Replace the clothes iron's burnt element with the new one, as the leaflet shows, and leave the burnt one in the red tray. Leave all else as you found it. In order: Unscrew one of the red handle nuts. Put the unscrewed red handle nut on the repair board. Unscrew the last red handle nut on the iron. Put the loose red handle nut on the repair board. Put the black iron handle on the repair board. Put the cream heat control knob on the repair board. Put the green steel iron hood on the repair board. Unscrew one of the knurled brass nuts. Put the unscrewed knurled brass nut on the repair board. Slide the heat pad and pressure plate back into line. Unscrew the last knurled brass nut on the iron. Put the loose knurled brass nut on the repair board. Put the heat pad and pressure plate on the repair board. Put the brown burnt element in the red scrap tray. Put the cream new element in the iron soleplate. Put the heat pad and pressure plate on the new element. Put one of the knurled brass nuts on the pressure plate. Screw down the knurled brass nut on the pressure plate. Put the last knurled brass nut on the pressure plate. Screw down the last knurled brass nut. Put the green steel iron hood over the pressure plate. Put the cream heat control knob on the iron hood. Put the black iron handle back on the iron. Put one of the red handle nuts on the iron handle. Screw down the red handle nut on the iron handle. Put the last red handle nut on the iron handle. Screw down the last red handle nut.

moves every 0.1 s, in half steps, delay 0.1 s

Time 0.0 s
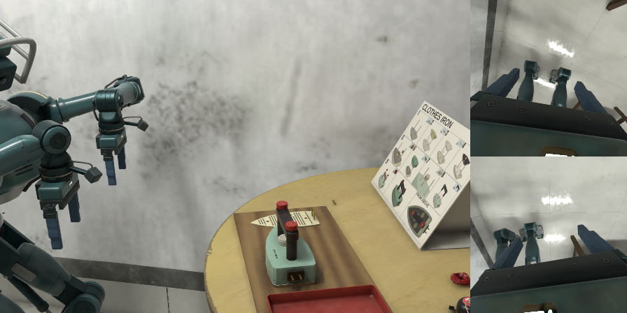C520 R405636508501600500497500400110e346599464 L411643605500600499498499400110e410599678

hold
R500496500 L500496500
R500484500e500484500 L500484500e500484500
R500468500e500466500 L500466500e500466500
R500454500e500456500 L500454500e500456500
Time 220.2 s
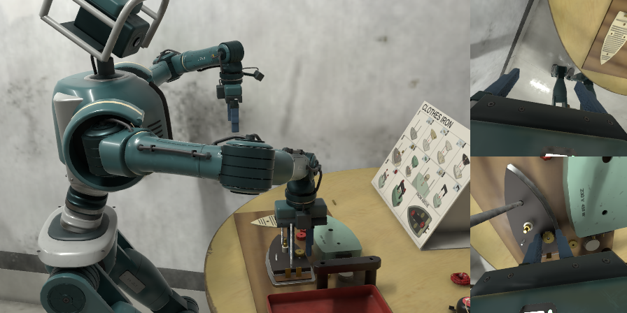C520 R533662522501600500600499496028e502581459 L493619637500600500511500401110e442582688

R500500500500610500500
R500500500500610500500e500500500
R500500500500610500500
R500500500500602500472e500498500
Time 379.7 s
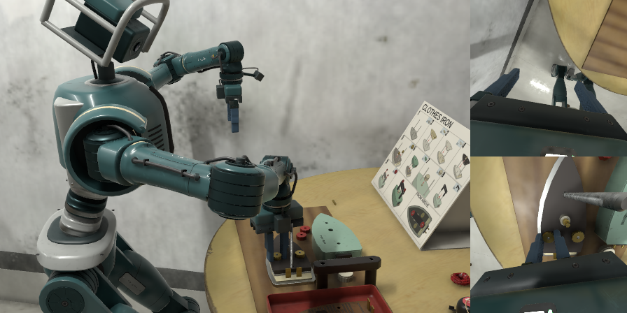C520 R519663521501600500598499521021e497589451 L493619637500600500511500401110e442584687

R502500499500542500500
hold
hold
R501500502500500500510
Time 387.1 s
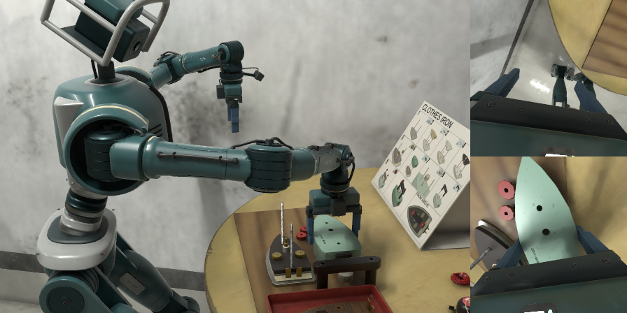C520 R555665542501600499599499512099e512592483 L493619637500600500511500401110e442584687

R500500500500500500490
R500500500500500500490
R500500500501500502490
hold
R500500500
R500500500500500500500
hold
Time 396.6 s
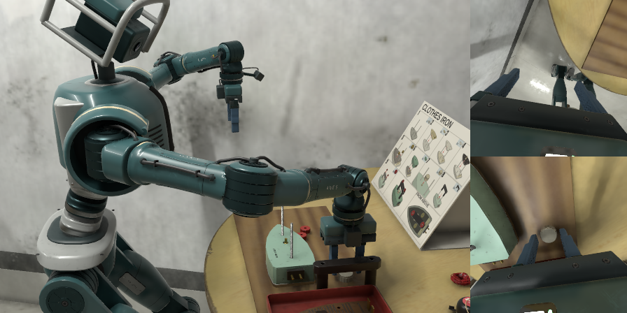C520 R556667509500600499599500511044e503592460 L493619637500600500511500401110e442584687

R500508500
hold
hold
R500500500502500499460
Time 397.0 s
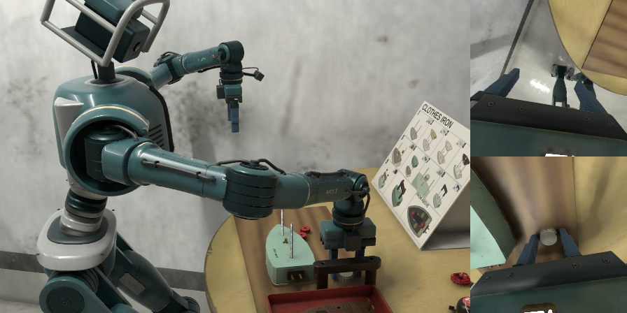C520 R556669509500600499599500511044e503593460 L493619637500600500511500401110e442584687

R500500500502500499460
R500500500500500500461
hold
hold
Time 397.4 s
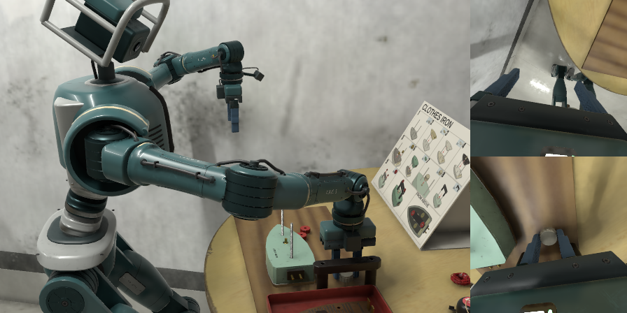C520 R556669509501600500599499511033e503593460 L493619637500600500511500401110e442584687

hold
R500482500
R500460500
R500442500e499468494
R497432499
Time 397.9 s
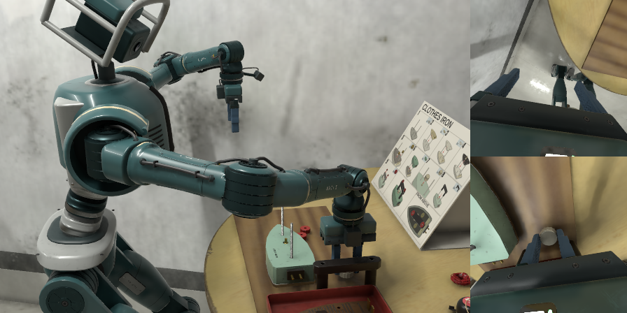C520 R556665509501600500599499511033e503592459 L493619637500600500511500401110e442584687

R491426505
R482426512
R460438526
R437456539
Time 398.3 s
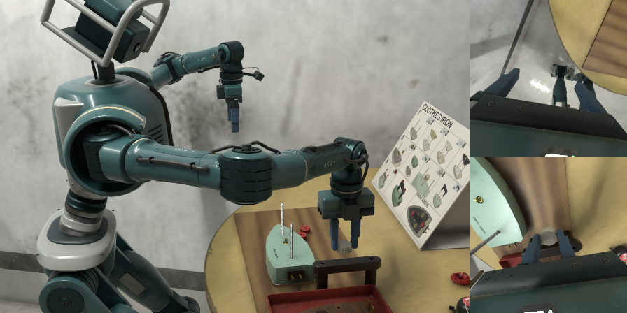C520 R554649510501600500599499511033e501584457 L493619637500600500511500401110e442584687

R423474546e494480494
R420484550e498480501
R421494552e503492505
R424498548e506494511
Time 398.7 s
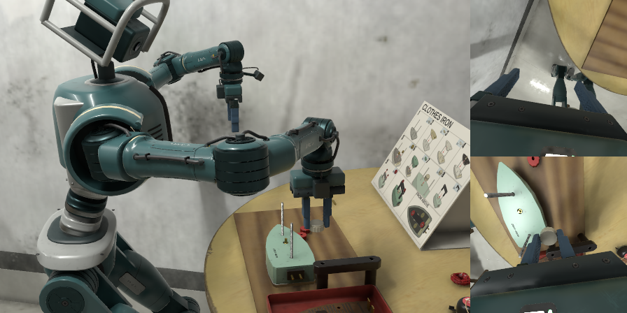C520 R539642520502600500599499511033e500580456 L493619637500600500511500401110e442584687

R439500538e507496512
R458500527
R478502514
R491502505500498500500
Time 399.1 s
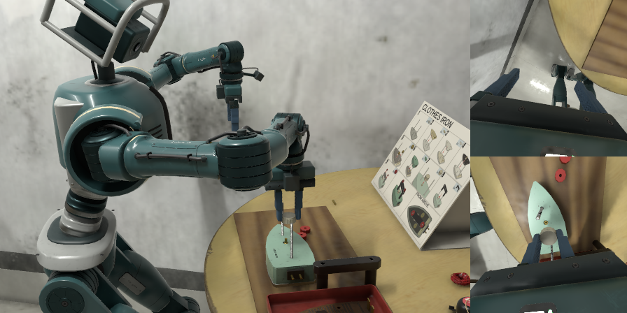C520 R526642529501600500599499511031e501579458 L493619637500600500511500401110e442584687

R498500501
hold
hold
hold
R503518501
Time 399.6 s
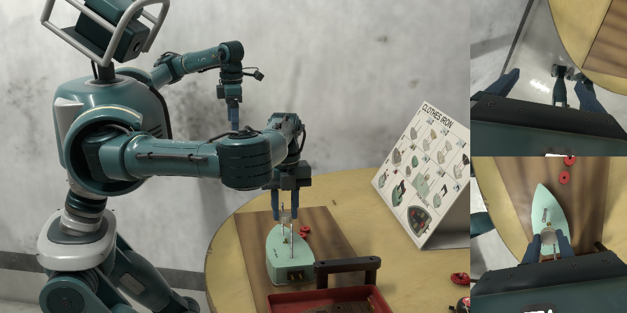C520 R525642530501600500599499512031e501579458 L493619637500600500511500401110e442584687

R505534502
R503546501
R500546500
R500534500500502500500
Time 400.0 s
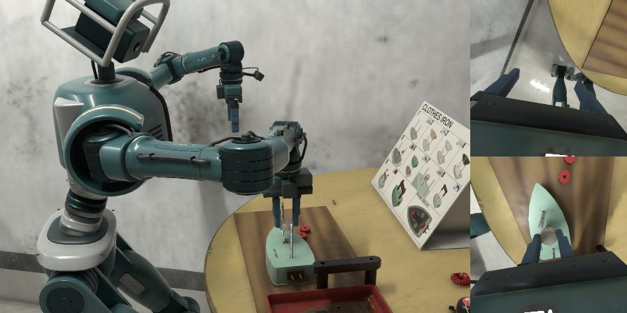C520 R525648530501600500599499512031e502582459 L493619637500600500511500401110e442584687

R502520499
R500514500500500500500
R500512500
R500508500
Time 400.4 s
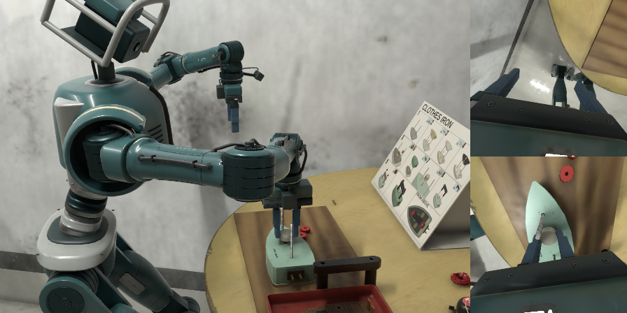C520 R525654530501600500599499511031e503585459 L493619637500600500511500401110e442584687

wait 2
R500506500
hold
R503504501
R504504500
R504504503
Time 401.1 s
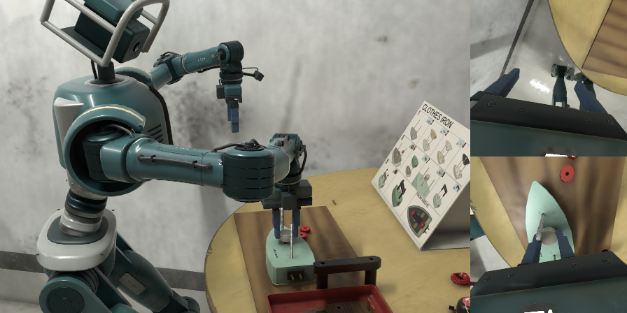C520 R525654530501600500599499511031e503585460 L493619637500600500511500401110e442584687

hold
R502504504
R500504504
R499504503
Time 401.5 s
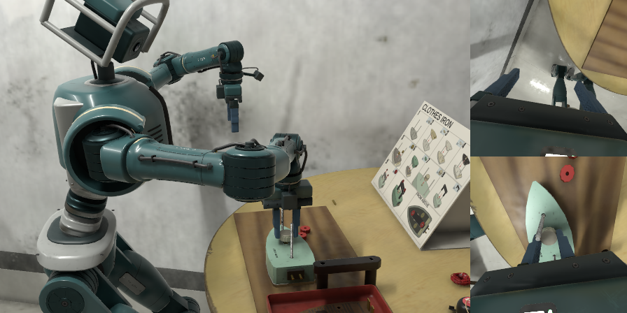C520 R525654530501600499599499511031e503585460 L493619637500600500511500401110e442584687

R498504501
R497502499
R499500498
R501500497
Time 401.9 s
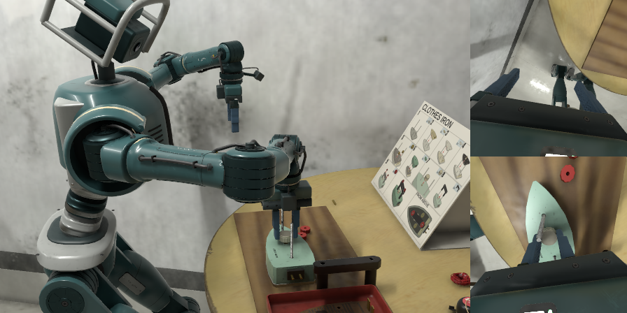C520 R525654530501600500599499511031e503585459 L493619637500600500511500401110e442584687

hold
R504500498
hold
R504500500
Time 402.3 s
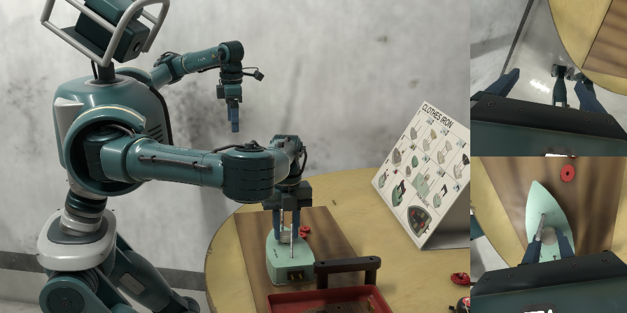C520 R525654530501600500599499511031e503585459 L493619637500600500511500401110e442584687

hold
R503500501
R500500500
hold
R500502500
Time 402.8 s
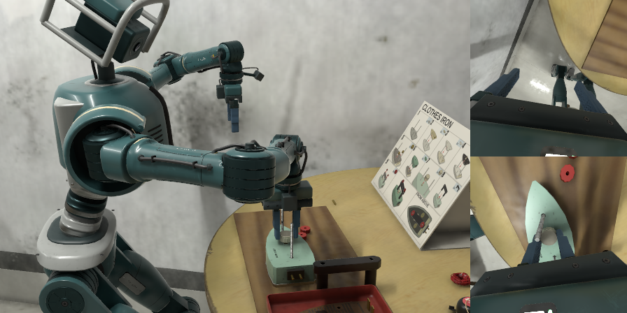C520 R525654530501600500599499511031e503585459 L493619637500600500511500401110e442584687

hold
hold
hold
R500506500
R500512500
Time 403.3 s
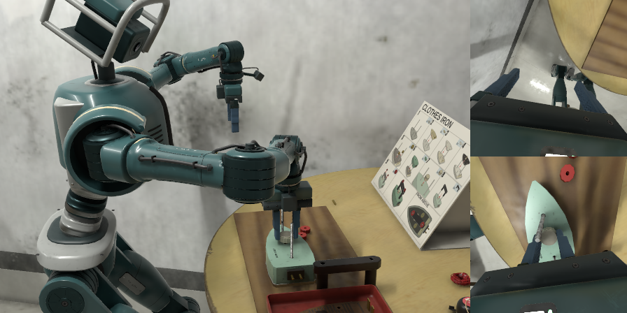C520 R525655530501600500599499511031e503585459 L493619637500600500511500401110e442584687

R500514500
R501514502e503498505
R500518500
R500522500
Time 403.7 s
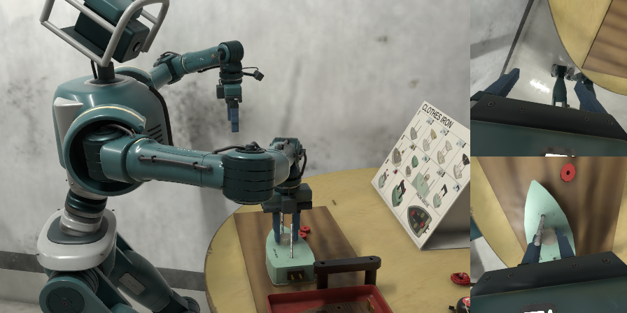C520 R525656530501600500599499511031e503586460 L493619637500600500511500401110e442584687

R502522499
hold
hold
R500508500
R500498500
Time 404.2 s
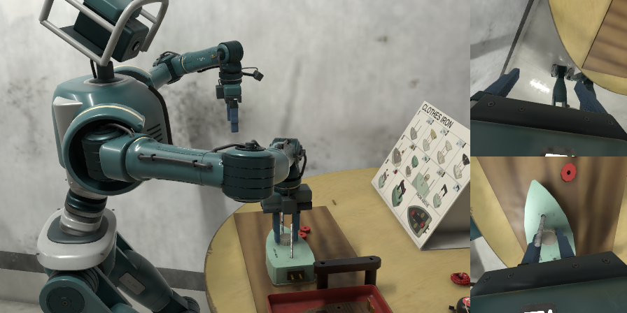C520 R525656530501600500599499511031e503586460 L493619637500600500511500401110e442584687

R501496502
hold
hold
hold
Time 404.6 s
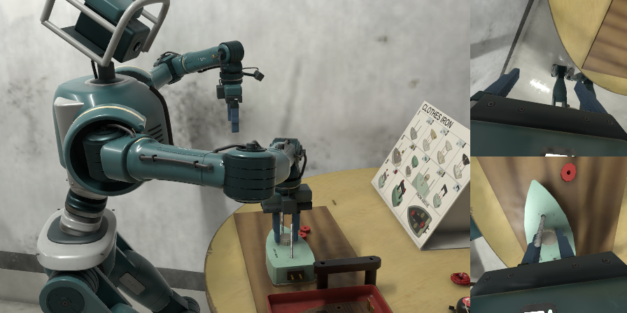C520 R525656530501600500599499511031e503586460 L493619637500600500511500401110e442584687

R502496499500500500513
hold
hold
R498500501
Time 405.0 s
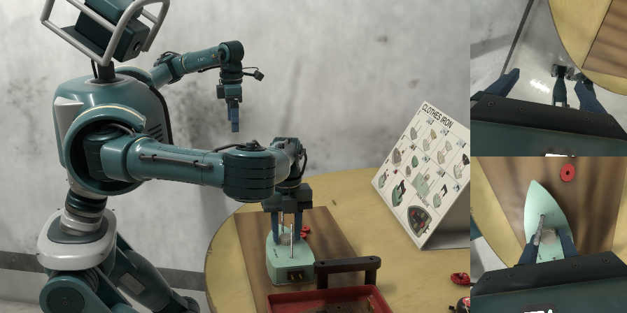C520 R525656530501600500599499511044e503585460 L493619637500600500511500401110e442584687

R500498500
R502480499500502500500
R504460495500508500500
R516456482500524500500
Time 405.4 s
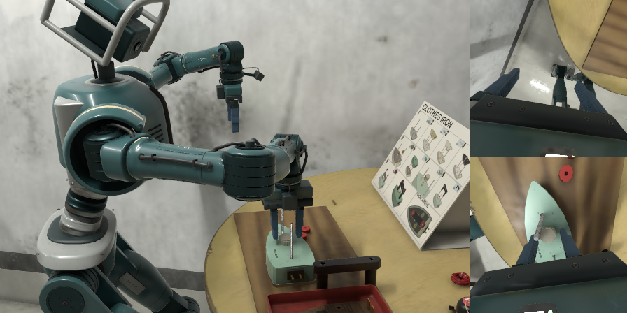C520 R526653530501600500600499510044e503584460 L493619637500600500511500401110e442584687

R528462469500544500497
R540474456500562500500
R549484448500574500500e483488477
R554492444499580503500
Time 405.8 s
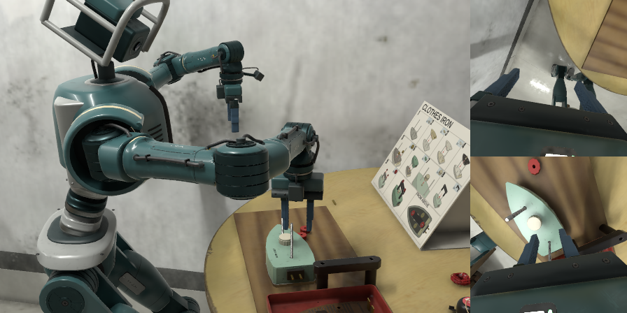C520 R532645522501600500596499473041e500582455 L493619637500600500511500401110e442584687

R554498444499582503500
R554500444500582500500
R554500444499582498500
R552500445499578498500e493496492
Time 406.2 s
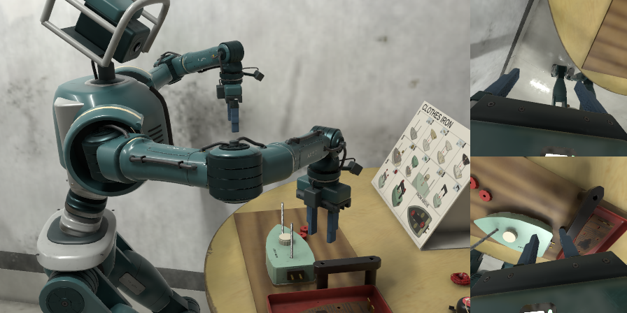C520 R544645509500600500562500421041e497581452 L493619637500600500511500401110e442584687

R549500448500574500500
R540500460500558500500
R526500472500538500500
R513500486499520498500
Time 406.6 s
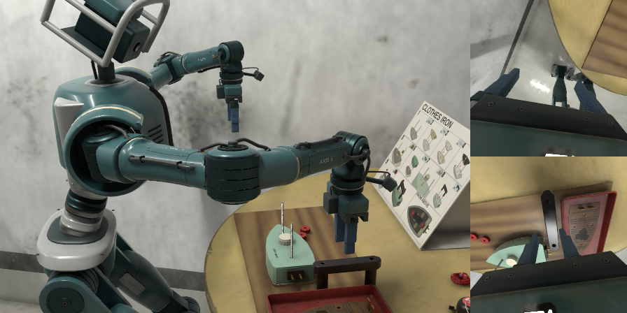C520 R554645499500600500517500401041e496581451 L493619637500600500511500401110e442584687

hold
hold
hold
hold
R500524500
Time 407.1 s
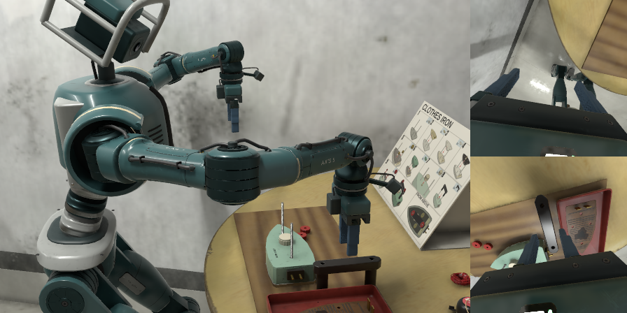C520 R554645498501600500511500401041e496582450 L493619637500600500511500401110e442584687

R501550502
R500558500
R500550500
R500536500
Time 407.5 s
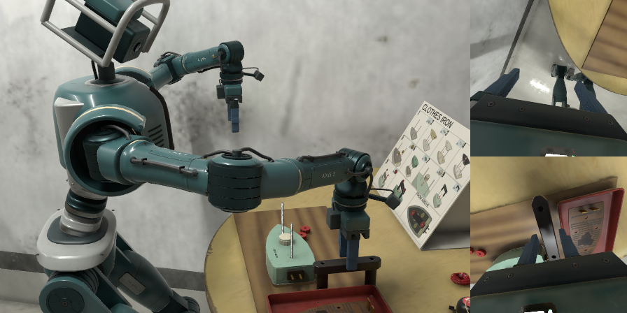C520 R555654498501600500512500401041e497585451 L493619637500600500511500401110e442584687

R500524500
R501512502
hold
R500500500
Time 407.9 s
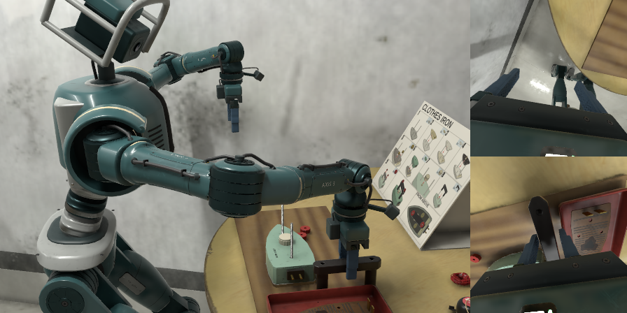C520 R555659498501600500512500401041e498588452 L493619637500600500511500401110e442584687

R500500500500502500460
hold
hold
hold
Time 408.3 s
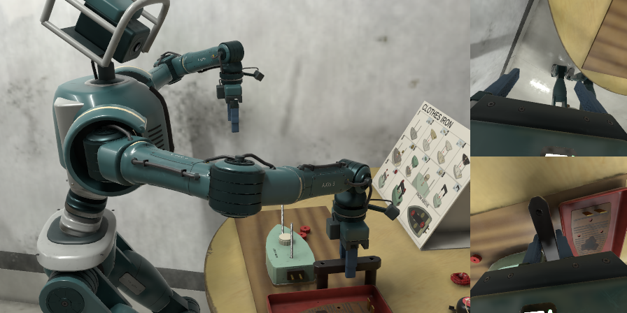C520 R555659498501600500511500401027e498588452 L493619637500600500511500401110e442584687

hold
hold
R500478500e500484500
R500452500e495474496
R500428500e495470496
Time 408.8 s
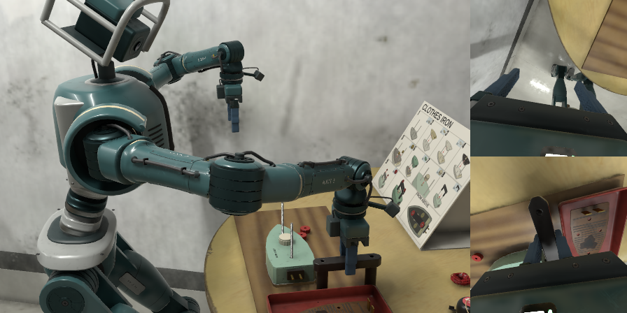C520 R555656498501600500511500401027e497587452 L493619637500600500511500401110e442583687

R499414498e493466495
R500400500e495460498
R498396501498498501500e497462504
R496408505498492501500e498466505
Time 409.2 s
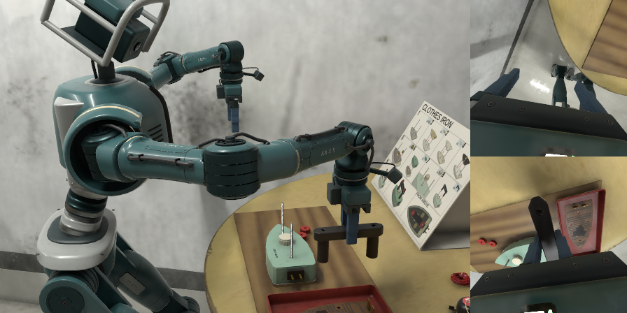C520 R554636498501600500511500401027e496579450 L493619637500600500511500401110e442584687

R491428512500482500500e498472505
R477454529501456502500e498478505
R463476545500430500500
R456490553500416500500
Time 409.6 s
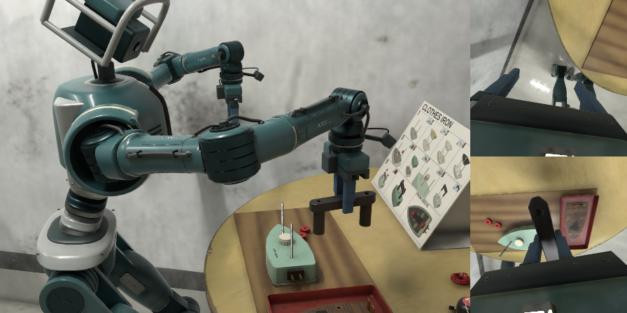C520 R551622503500600500535500406027e496573451 L493619637500600500511500401110e442584687

R453498555500410500500
R454502557500410500500
R454502557500410500500e511496517
R454500557501410502500e513496520
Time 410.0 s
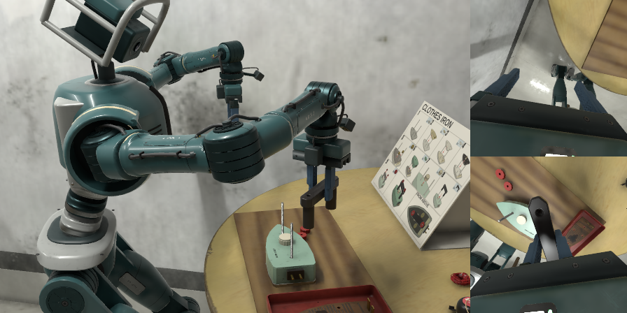C520 R541622515501600499586499449027e497573453 L493619637500600500511500401110e442584687

R455500552501416502500e513498520
R464500542500432500500e511502517
R475500529500452500500e508498514
R488500516500474500500
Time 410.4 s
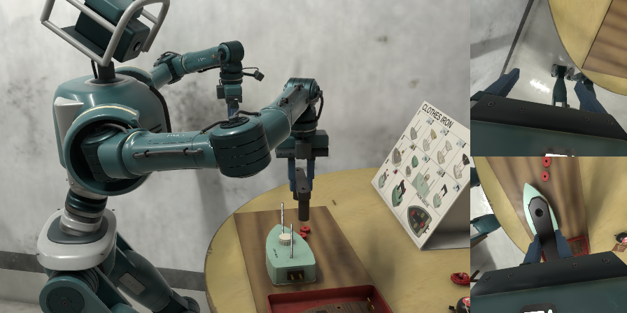C520 R532622526501600500600499504027e500573457 L493619637500600500511500401110e442584687

hold
hold
hold
R487502498
R475506495
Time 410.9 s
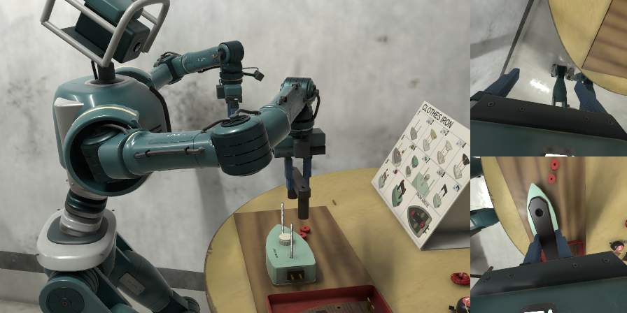C520 R531622527501600500599499511027e500572459 L493619637500600500511500401110e442584687

R472508495
R476508497501500502500
R484508500
R493510499
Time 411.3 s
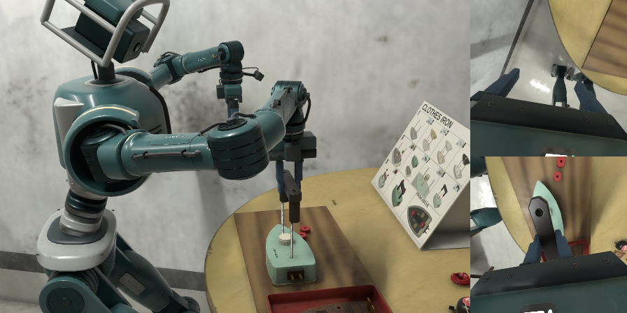C520 R526624526501600500599499511027e499573456 L493619637500600500511500401110e442584687

R500514500
R500514500
hold
hold
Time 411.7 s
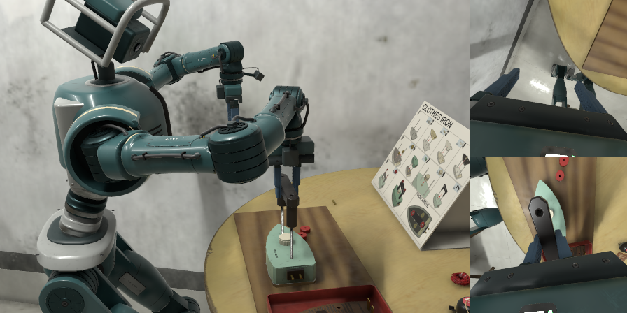C520 R525627526500600500599500511027e499575456 L493619637500600500511500401110e442584687

hold
R500524500
R500550500
R500564500
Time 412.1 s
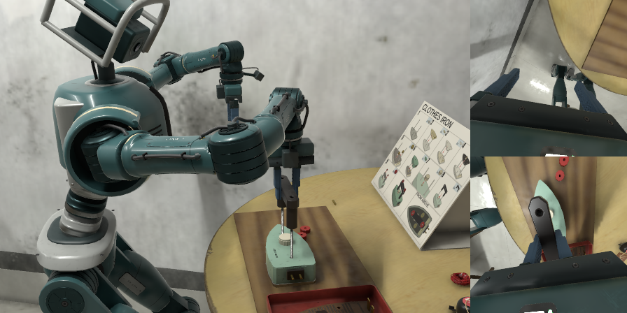C520 R525629526501600500599499511027e499575455 L493619637500600500511500401110e442584687

R500566500
R500556500e504516503
R500540500e502512499
R501528502e502514499
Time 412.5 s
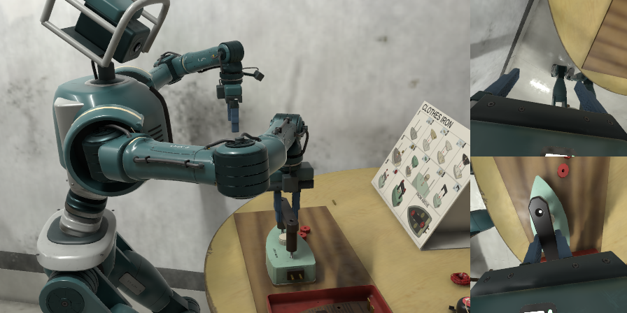C520 R525643526500600500599500511027e500581456 L493619637500600500511500401110e442584687

R500522500e501508502
hold
R500506500
hold
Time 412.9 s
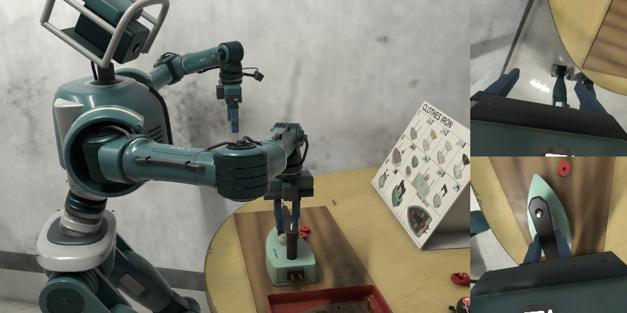C520 R525647526501600500599499511027e500583456 L493619637500600500511500401110e442584687

hold
R500502500
R500498500500500500515
hold
hold
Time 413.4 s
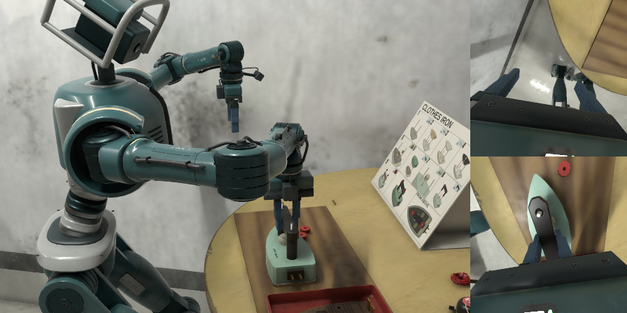C520 R525647526501600500599499511032e500583456 L493619637500600500511500401110e442584687

hold
R500496500
R500476500
R500454500500498500494
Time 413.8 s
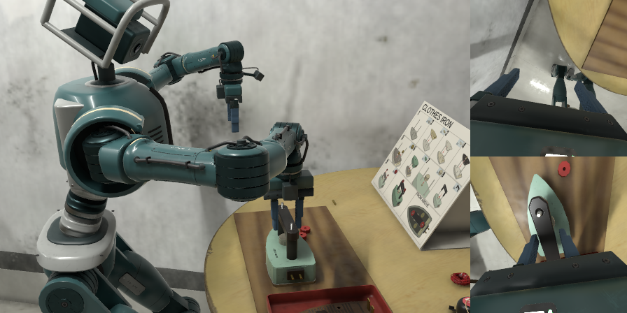C520 R525646526501600500599499511042e500582456 L493619637500600500511500401110e442584687

R502446508500488500500
R507450517500472500500
R514466534500444500500
R519482547500422500500e526490547
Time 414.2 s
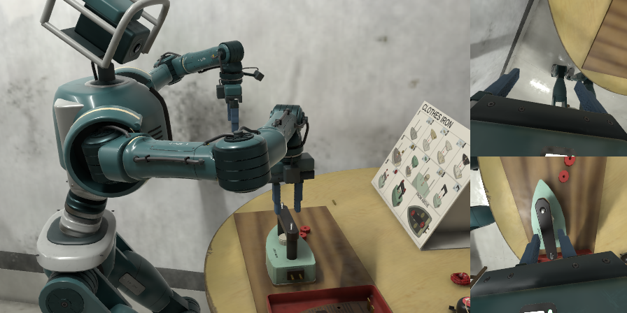C520 R526636528501600500598499522036e500578457 L493619637500600500511500401110e442584687

R520496553500414500500e528496551
R521500555500412500500e526502552
R522500554502410499500e523508551
R522500554502410499500e521504555
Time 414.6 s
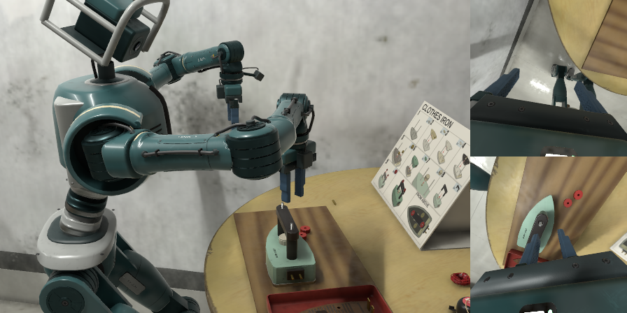C520 R530633539500600500567500575036e506578468 L493619637500600500511500401110e442584687

R520500553500410500500
R521500555500410500500
R522500554502410499500
R521502552502410499500e511504553
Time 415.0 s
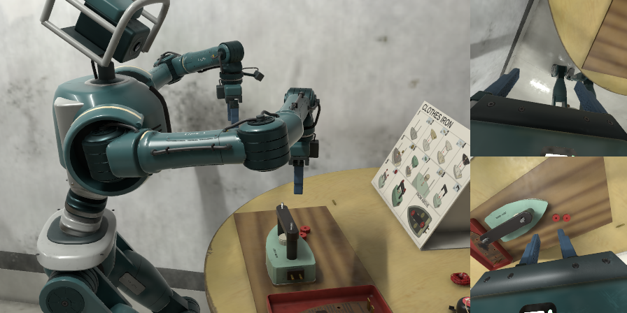C520 R535633551500600499504501600036e511579480 L493619637500600500511500401110e442584687

R521510550502414499500e509504554
R520522549502422499500
R513544532502448499500
R506564515501474497500
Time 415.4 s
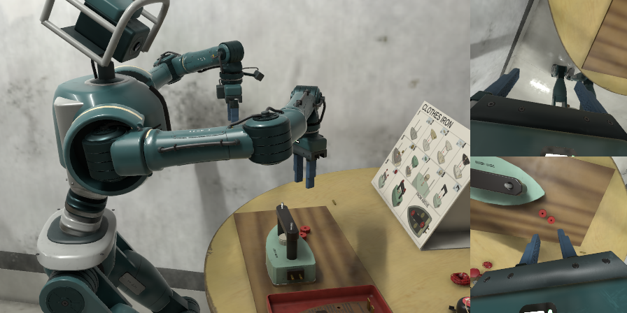C520 R539635562500600499444500583036e513581492 L493619637500600500511500401110e442584687

R502586504
R500596500e500546500
R500584500e498540501
R500558500e498528501
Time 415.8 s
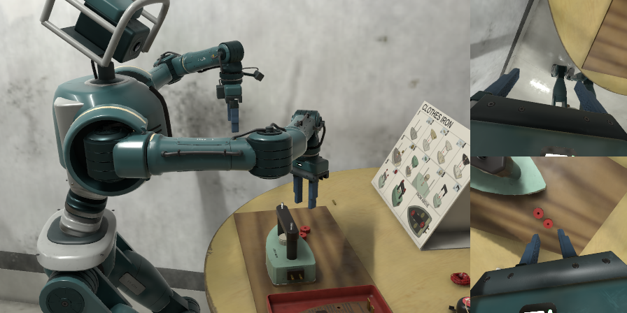C520 R540653564501600499434501576036e513590494 L493619637500600500511500401110e442584687

R498530501e499512503
R500512500
hold
hold
